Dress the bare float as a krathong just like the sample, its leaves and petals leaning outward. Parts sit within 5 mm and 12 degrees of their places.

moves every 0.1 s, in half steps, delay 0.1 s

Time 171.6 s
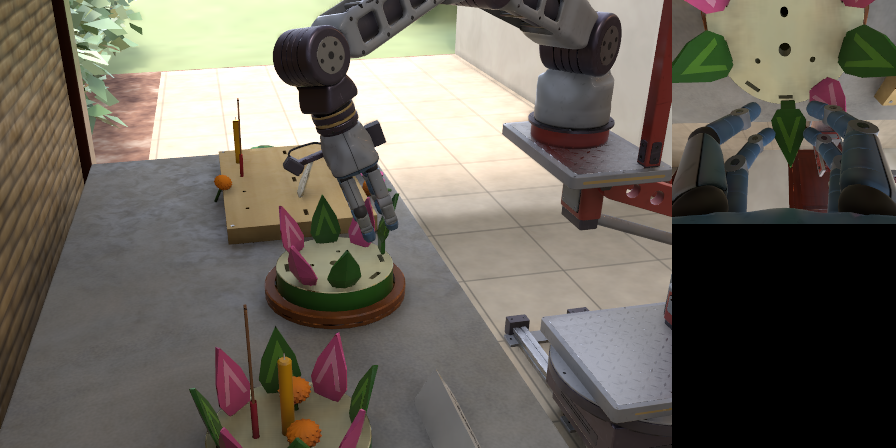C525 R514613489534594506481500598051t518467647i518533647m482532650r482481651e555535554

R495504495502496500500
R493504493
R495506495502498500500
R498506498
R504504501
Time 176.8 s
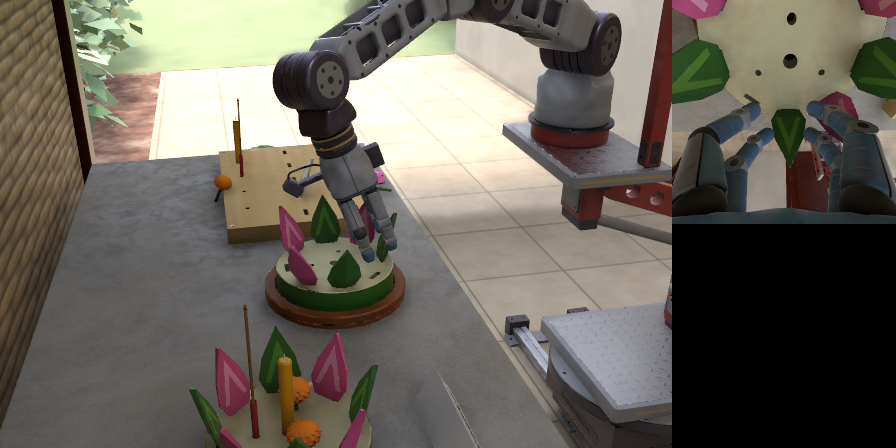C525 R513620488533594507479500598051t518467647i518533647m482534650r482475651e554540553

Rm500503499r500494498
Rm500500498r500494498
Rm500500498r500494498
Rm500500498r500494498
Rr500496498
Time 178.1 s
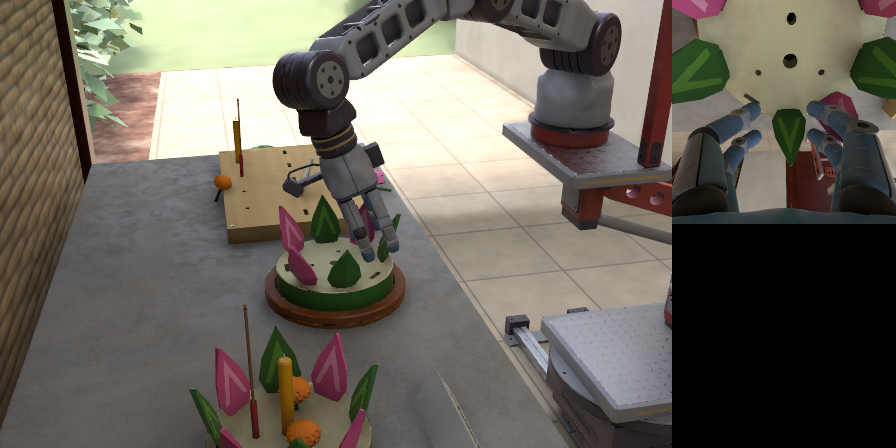C525 R513618488533594507479500598058t518463647i518537647m482537647r482462647e554539553

R498454512495496503500t500489500i500511500m500511500r500490500
R498448536489490508500t500490500i500511500m500511500r500489500
R496452562482484511500
R498456591475478516500
R495466607472474522500
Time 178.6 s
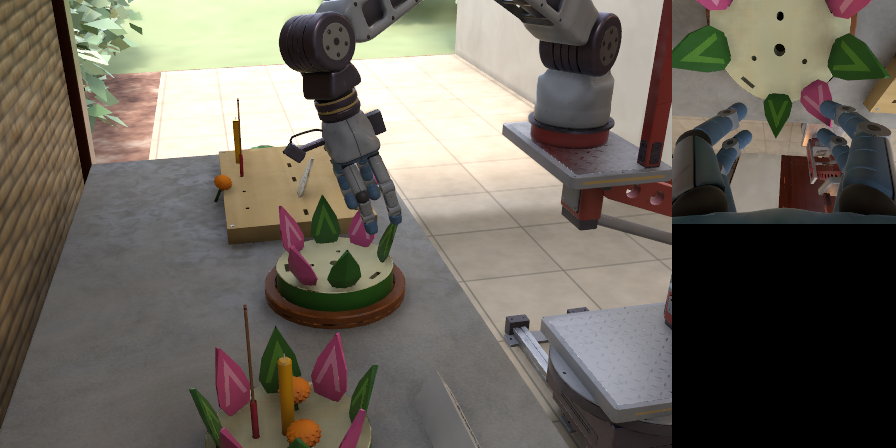C525 R513608497527596501471508595084t518450647i518550647m482550647r482450647e560517564

R497472617469470527500
R495480619469466531500
R497486621468464533500
R497490619470464536500
R496496615474466538500
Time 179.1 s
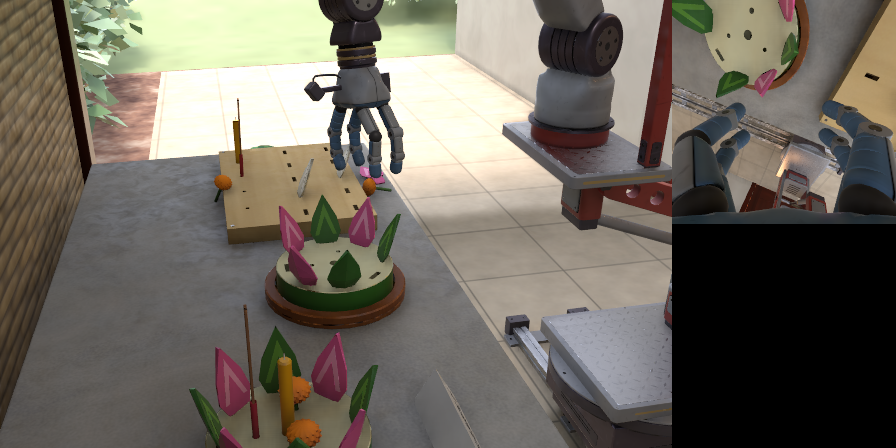C525 R512602525505598478442520579086t518449647i518551647m482551647r482449647e574489591

R497500609476466539500
R497502597478470535500
R497504583483476532500
R496506572485478528500
R497508568487480528500
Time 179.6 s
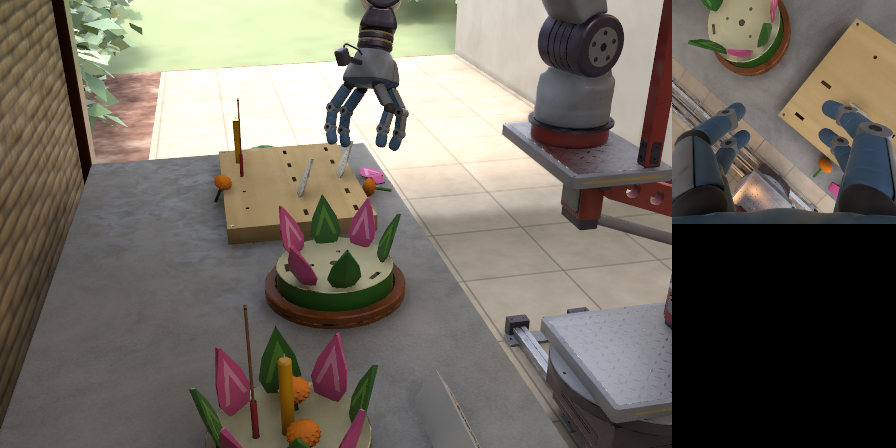C525 R511602549483590459420512559086t518449647i518551647m482551647r482449647e583480607

R497510568489480529500
R497510566490482527500
R497512568490482527500
R497516570489482529500
R496522574491482531500
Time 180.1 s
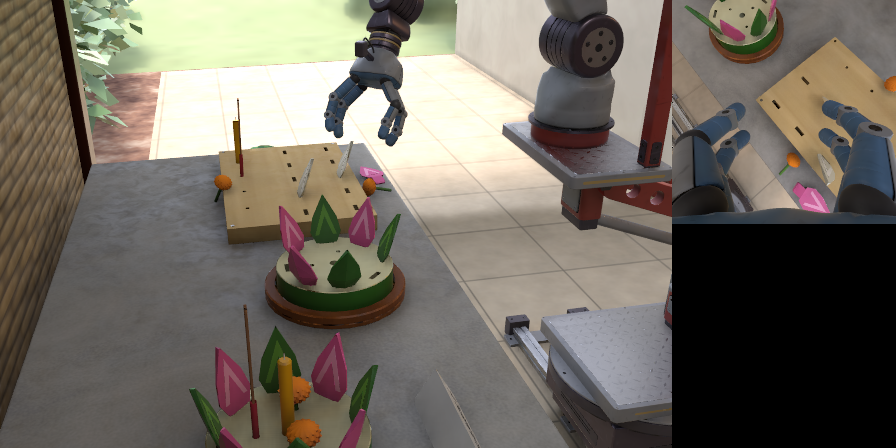C525 R510604566471580447411497545086t518449647i518551647m482551647r482449647e583479616

R494526578491484533500
R493536580491484533500
R495546580493486533500
R496554564493488529500
R497552544496492524500
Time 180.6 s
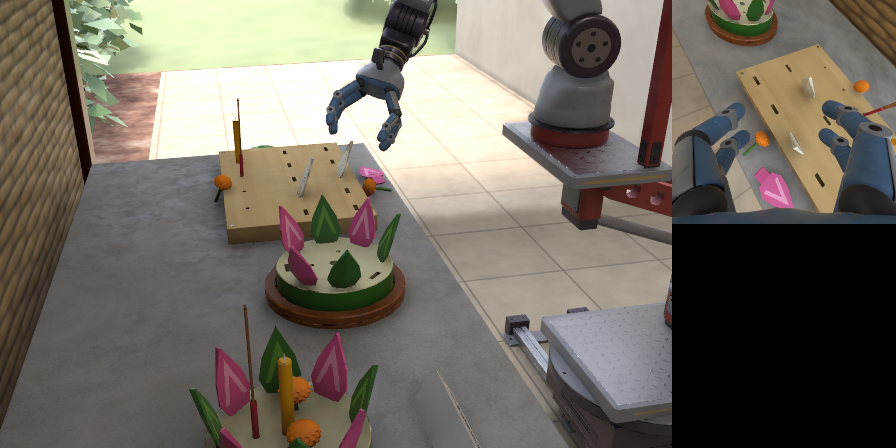C525 R509614586458565436409474533086t518449647i518551647m482551647r482449647e570485626

R498544522498494514500
R501528508499496508500
R500514502499498504500
hold
hold
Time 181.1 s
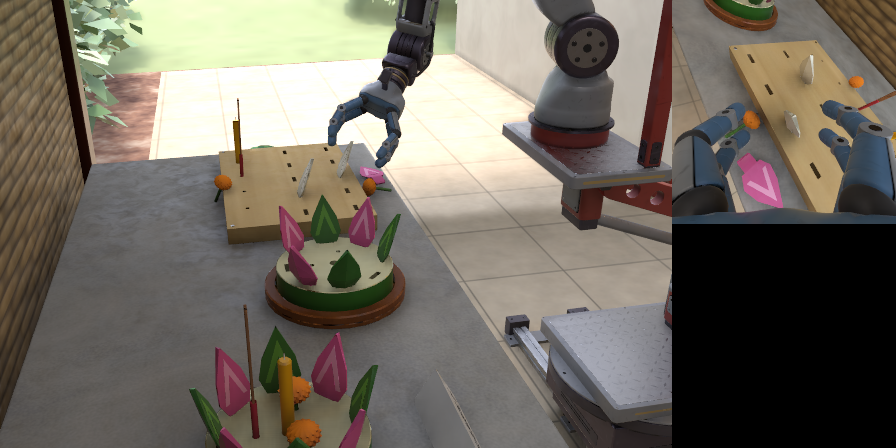C525 R509620589455561434411467531086t518449647i518551647m482551647r482449647e561490630

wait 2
R500504498500494500500
R503506496500488500500
R503512494500478500500
R503518492500470500500
R501528492500468500500
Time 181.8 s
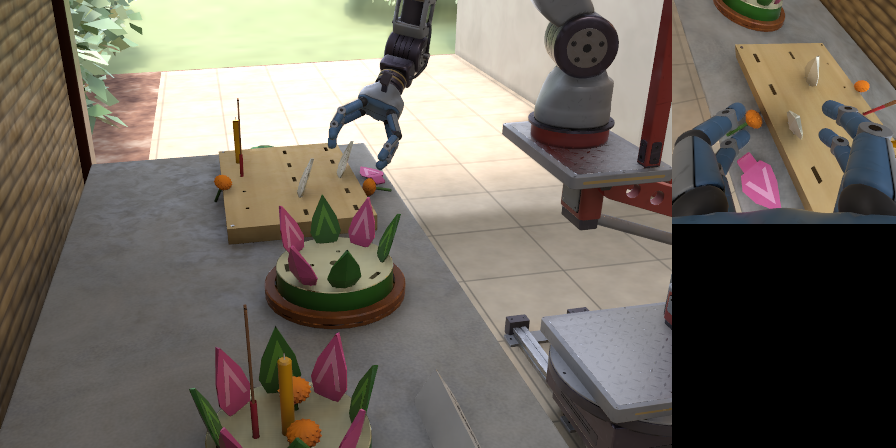C525 R510622588464560429407467518086t518449647i518551647m482551647r482449647e557493631

R503532492500474498500
R503534496500484498500
R500532500
R497526506
R494514509
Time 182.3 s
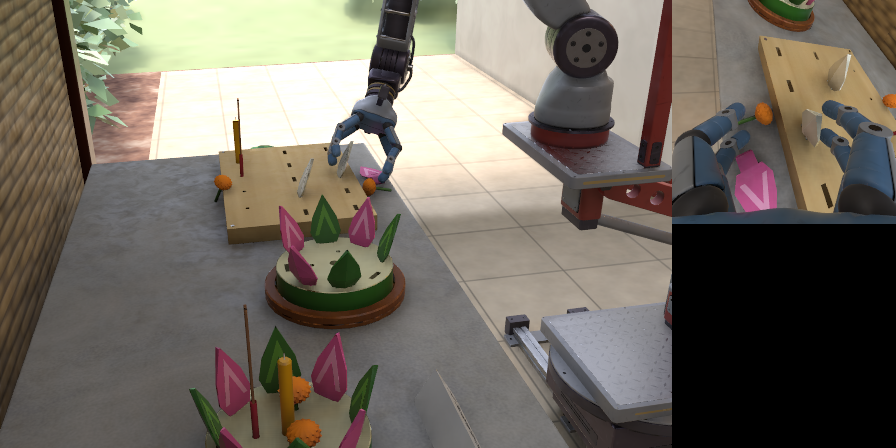C525 R510630587474561425405468506086t518449647i518551647m482551647r482449647e549500633

R484506514
R475502518
R470500524
R471500528
R475500526
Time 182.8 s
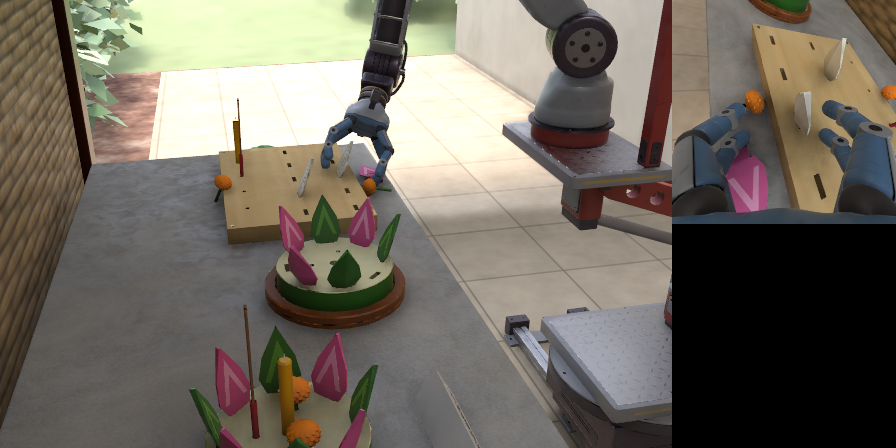C525 R505630591474561425405468506086t518449647i518551647m482551647r482449647e548502636

R480500525
R485500520
R490500513
R495500507
hold
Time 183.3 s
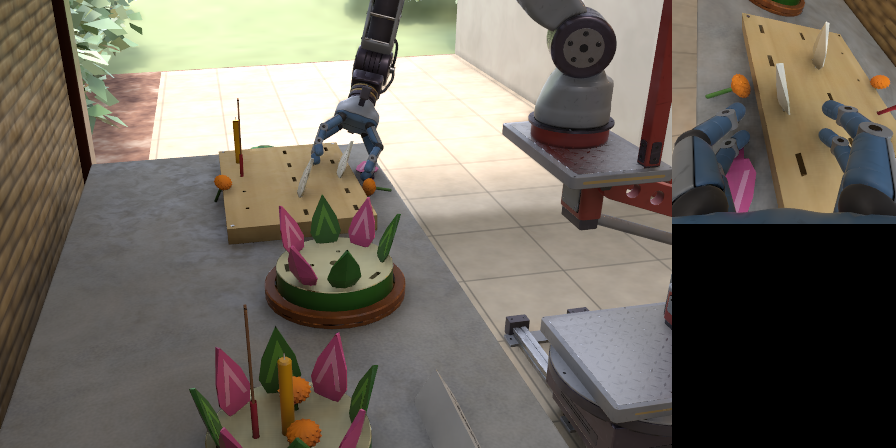C525 R501631596474561425405468507086t518449647i518551647m482551647r482449647e547503639

hold
hold
R500490500t500506500i500497500m500497500r500504500
R502480500t500509500i500493500m500493500r500507500
R504468503t500511500i500490500m500490500r500510500
R507466507499502496500t500508500i500489500m500489500r500511500
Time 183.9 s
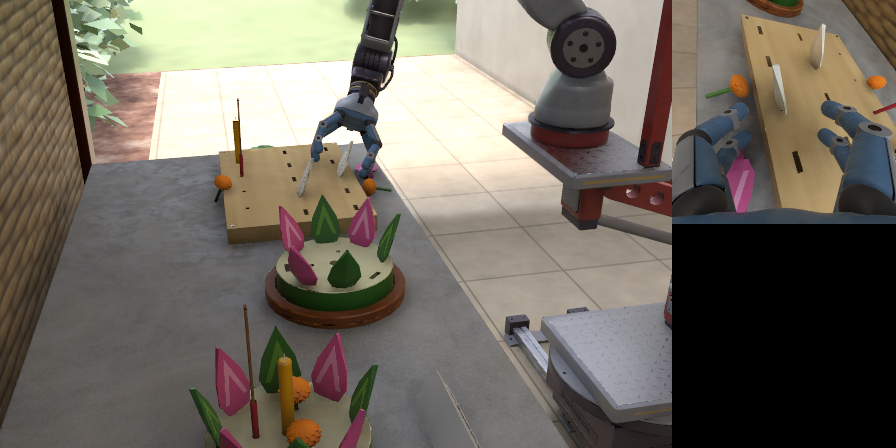C525 R501628597474561425406468507074t518456647i518546647m482546647r482454647e550500639

R521472522494504489500i500489500m500489500r500511500
R535486536491508480500t500504500i500495500m500495500r500505500
R547496550488510472500t500504500i500495500m500495500r500505500
R550500553487512468500i500496499m500496499r500504499
R547504550489510470500t500510498i500484497m500484497r500516497
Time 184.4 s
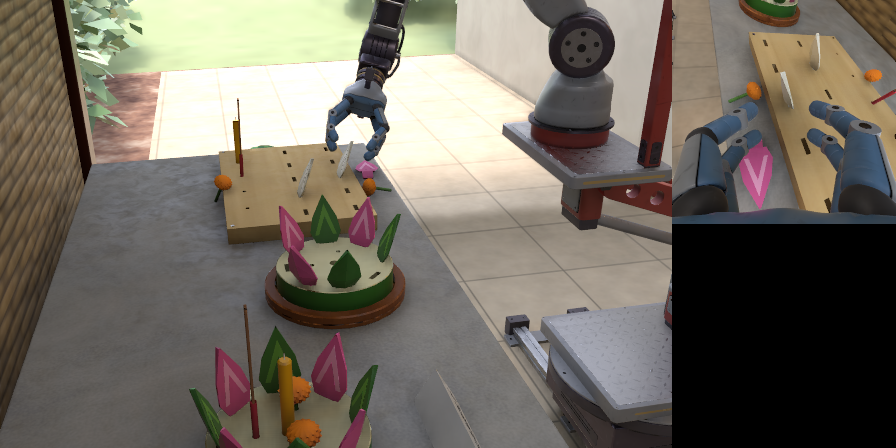C525 R509623604478559422403483514054t518465647i518535647m482535647r482465647e555497646

R538504541490508474500t500502500i500498500m500498500r500502500
R526502528495504483500t500499500i500503501m500503501r500497501
R517502519497502491500
hold
hold
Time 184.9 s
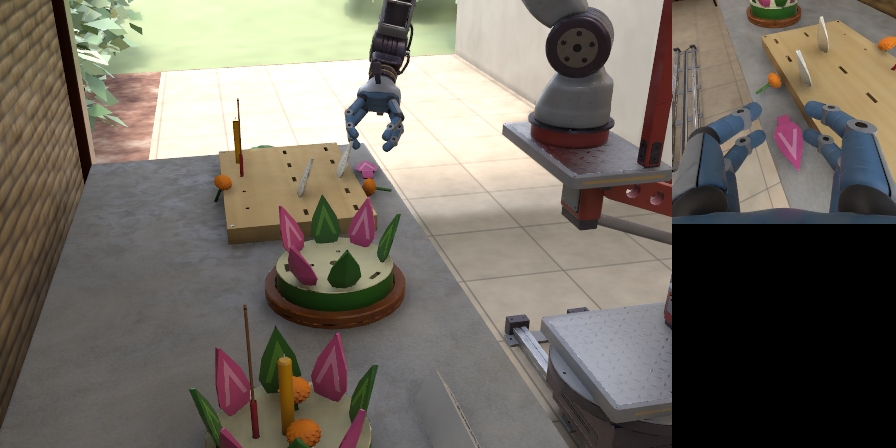C525 R517624612483557420402499520049t518467646i518532647m482532647r482468646e556498652

hold
R500500500
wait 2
R496498501501504496500
R493496503504508490500
R489494504506512487500
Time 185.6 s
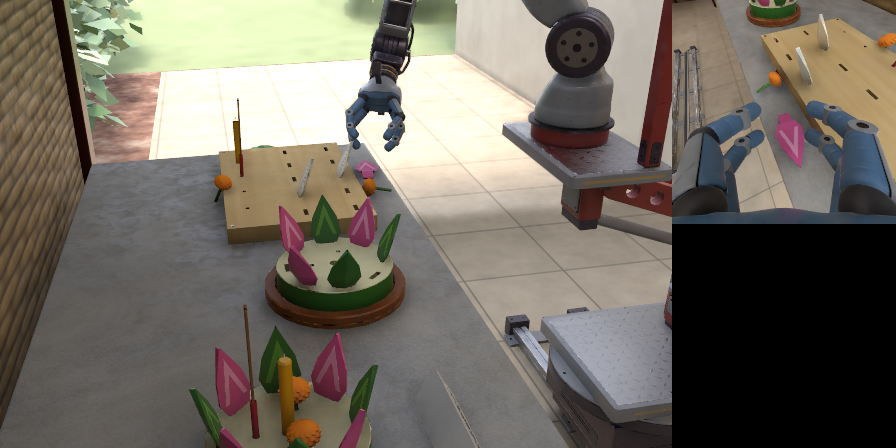C525 R516623612483558420403502523050t518467646i518533647m482533647r482467647e557498651

R487494504508516485500
R489496502506514487500
R493496503506510491500
R496498501
hold
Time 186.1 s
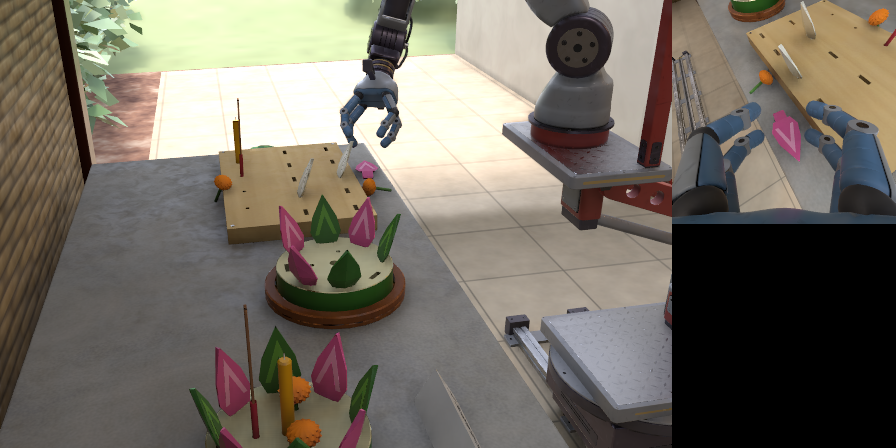C525 R514622613481564425406509532050t518467646i518533647m482533647r482467647e559495649

hold
hold
hold
R500506500
R500514502500502500500
R500526502
